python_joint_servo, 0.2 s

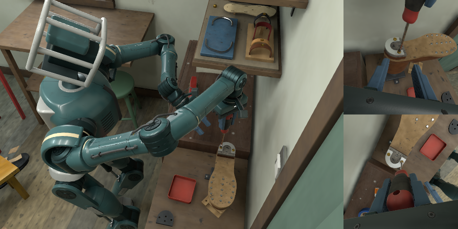R joints 118 8 -108 59 -62 94 105, 550 -57 365, 3 -3 -100, -85 -53 -1, 32. L joints 82 34 -83 124 -141 66 64, 478 -11 282, 67 -47 -57, -56 -83 1, 41. Torso joints 391. Base. Camera 367 -731 1186, -1 65 -76, 100 2 0
right.servo_j([2.055, 0.147, -1.886, 1.023, -1.088, 1.636, 1.830])
right.gripper.move(0.032)
left.servo_j([1.438, 0.588, -1.453, 2.163, -2.467, 1.146, 1.117])
left.gripper.move(0.041)
torso.move(0.391)
base.move(0.000, 0.000, 0.000)

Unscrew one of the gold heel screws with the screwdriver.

right.servo_j([2.035, 0.165, -1.848, 1.037, -1.117, 1.633, 1.301])
right.gripper.move(0.000)
left.servo_j([1.437, 0.587, -1.454, 2.161, -2.467, 1.146, 1.117])
